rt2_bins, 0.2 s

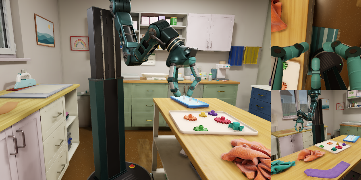R 583 -152 239, 19 -10 -98, -86 -50 -12, 32, tips 0 -24 152, 21 12 152, -21 12 152. Base. Camera 899 -632 351, -75 64 -19, 65 76 2

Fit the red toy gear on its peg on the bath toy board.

0 139 158 129 126 126 142 200 128 128 128 128 128 128 128 128 128 128 128 128
